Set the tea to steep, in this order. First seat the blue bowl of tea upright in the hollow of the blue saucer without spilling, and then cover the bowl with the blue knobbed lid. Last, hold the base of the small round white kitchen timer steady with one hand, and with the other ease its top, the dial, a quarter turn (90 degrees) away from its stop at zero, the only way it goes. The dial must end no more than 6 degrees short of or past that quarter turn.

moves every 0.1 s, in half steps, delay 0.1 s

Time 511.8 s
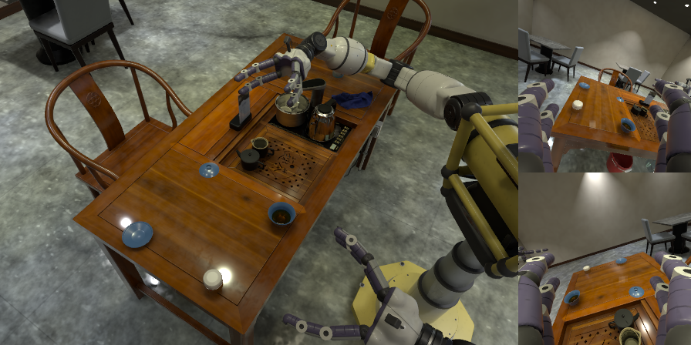C550 R509711526440507420424526559202t529383735i529616735m471616735r471384735e665753615 L542710343419507559553465577202t529617735i529383734m471383734r471617734e659805256

hold
R500496500e497506495 L500496500e503490489
R500484500e488514486 L500486500e509470469
R500470500e484512479 L500472500e512448458
R500458500e483500480 L502458500e512434458
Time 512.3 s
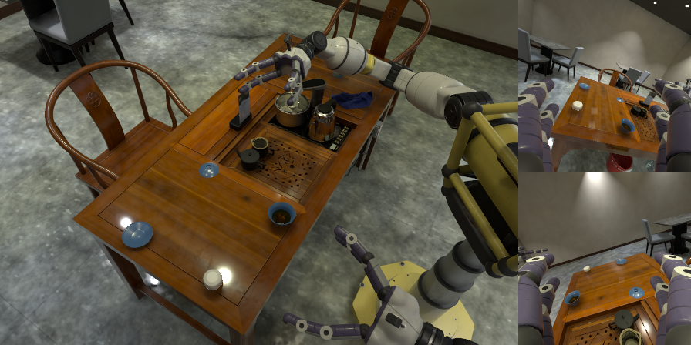C550 R509709526440507420424526559202t529383735i529616735m471616735r471384735e664754613 L542708343419507559553465577202t529617735i529383734m471383734r471617734e660802254

R500448500e481486482 L502448500e506428459
R500448500e484480485 L500448500e504430466
R500454498e487476489 L500454498e504438474
R500460498e491478488 L501458498e507446480
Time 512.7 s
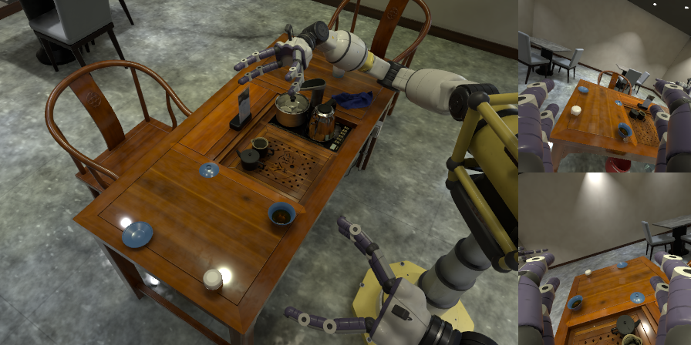C550 R509698526440507420424526559202t529383735i529616735m471616735r471384735e660752610 L542698343419507558553465577202t529617735i529383734m471383734r471617734e661788246

R500462500e493478489 L500460500e510450483
R500460500e491474490 L500460500e509448485
R500458500e491474490 L500460500e509448485
R500458500e491474490 L502458500e507448486
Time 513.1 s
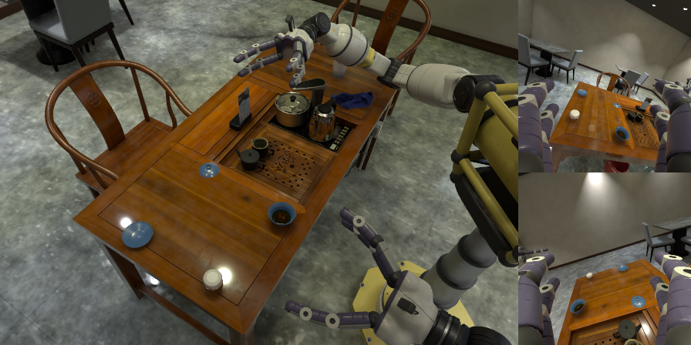C550 R509689526440507420424526559202t529383735i529616735m471616735r471384735e658747607 L542689343419507559553465577202t529617735i529383734m471383734r471617734e662776242

R500458500e491474490 L500458500e507448486
R498458500e491472490 L500458500e506446484
R500462500e491476488 L500462500e508448484
R500470500e494482485 L500470500e515452484
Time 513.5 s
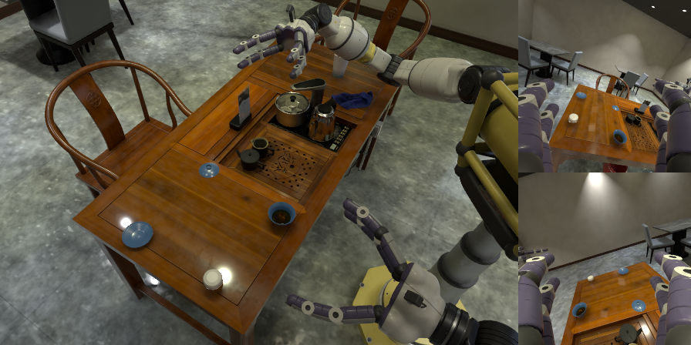C550 R509680526440507420424526559202t529383735i529616735m471616735r471384735e657741605 L542680343419507559553465577202t529617735i529383734m471383734r471617734e663765239

R500482500e494492485 L500482500e517464485
Re495502489 Le512484491
hold
hold
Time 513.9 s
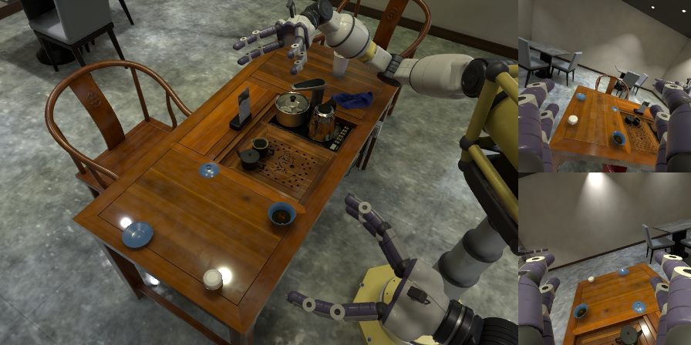C550 R509677526440507420424526559202t529383735i529616735m471616735r471384735e655739602 L542677343419507559553465577202t529617735i529383734m471383734r471617734e665757236

hold
hold
hold
hold
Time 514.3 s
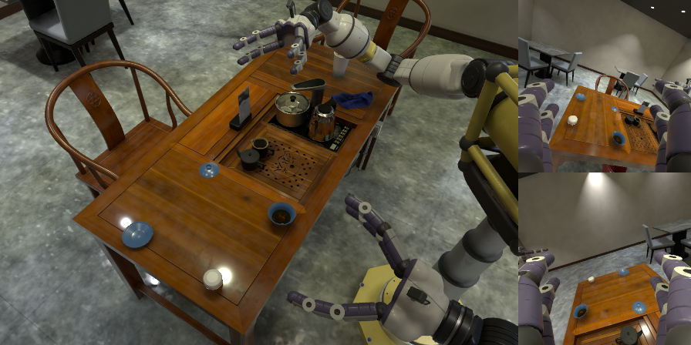C550 R509677526440507420424526559202t529383735i529616735m471616735r471384735e655739602 L542677343419507559553465577202t529617735i529383734m471383734r471617734e665758236

hold
hold
hold
hold
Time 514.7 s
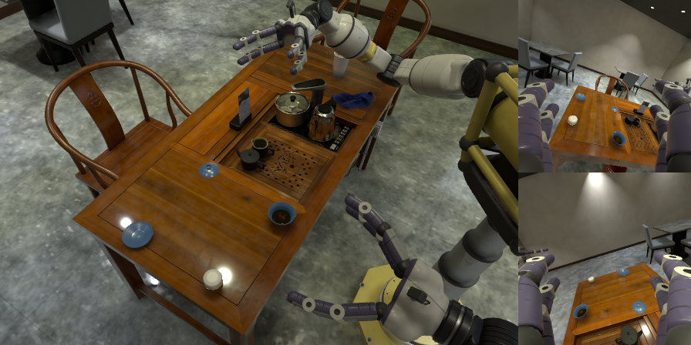C550 R509677526440507420424526559202t529383735i529616735m471616735r471384735e655739602 L542677343419507559553465577202t529617735i529383734m471383734r471617734e665758236

hold
hold
hold
R503514487504498499500t500512500i500488500m500488500r500512500
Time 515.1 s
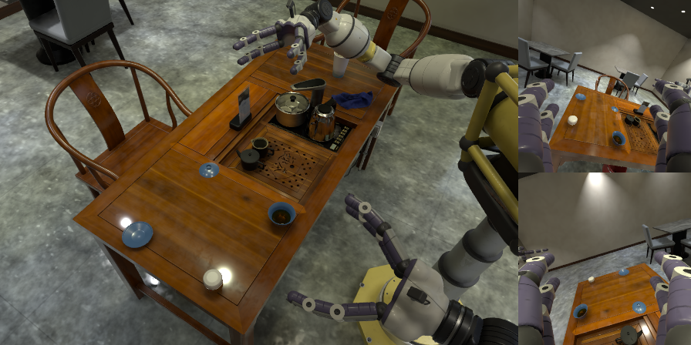C550 R509677526440507420424526559202t529383735i529616735m471616735r471384735e655739602 L542677343419507559553465577202t529617735i529383734m471383734r471617734e665758236

R507530471506498499500
R513546452510496500500t500511500i500489500m500489500r500511500
R516558440512494499500t500506499i500490499m500490499r500510499
R518566434514494497500t500505500i500489500m500489500r500511500
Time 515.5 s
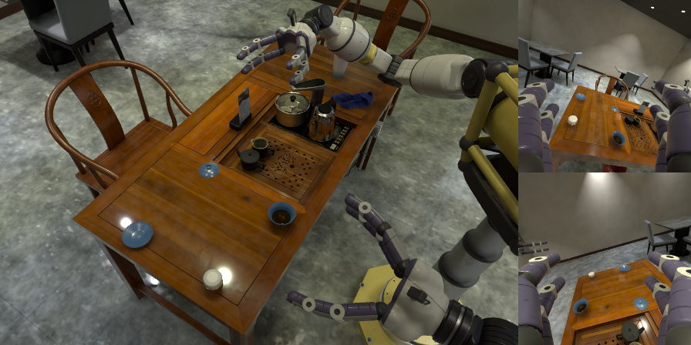C550 R511685519442512419422523559182t529396735i529604735m471604735r471397735e656740602 L542677343419507559553465577202t529617735i529383734m471383734r471617734e665758236

R519574429516494496500t500505500i500489500m500489500r500511500
R521572429518492498500t500507500i500488500m500488500r500511500
R519572429518492498500t500508500i500489500m500489500r500511500
R519574427517492496500t500508500i500489500m500489500r500511500
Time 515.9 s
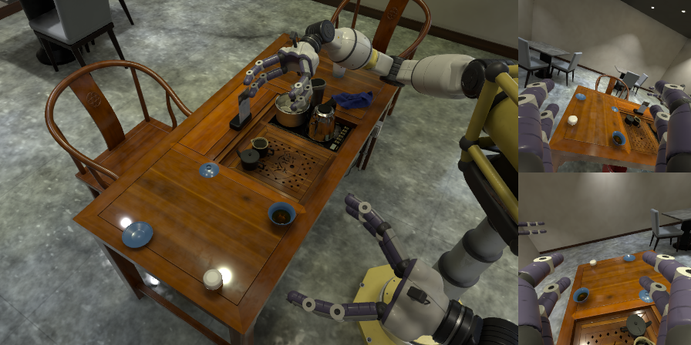C550 R515700504446522419420517558159t529404735i529589735m471589735r471411735e658741602 L542677343419507559553465577202t529617735i529383734m471383734r471617734e665758236

R521574427516492496500t500508500i500488500m500488500r500511500
R521574429516492496500t500509500i500490500m500490500r500510500
R521574427517492496500t500509500i500495500m500495500r500505500
R521572427517492496500t500510500i500497500m500497500r500504500
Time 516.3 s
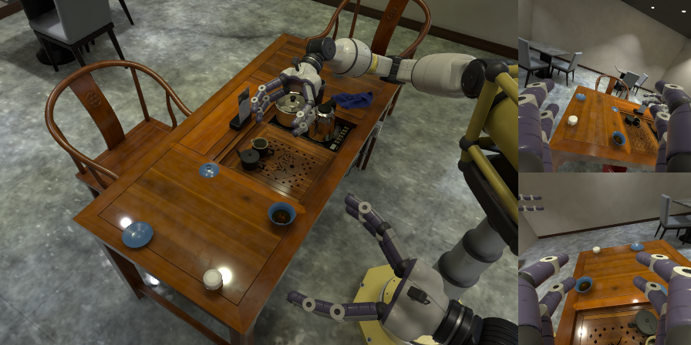C550 R519717488451533420418512556135t529415735i529576735m471576735r471423735e657739603 L542677343419507559553465577202t529617735i529383734m471383734r471617734e665758236

R521572427517492496500t500510500
R519570429516494496500t500502500i500491500m500491500r500509500
R519572427516494498500t500501500i500499500m500499500r500501500
R519572427516492498500t500503500i500494500m500494500r500506500
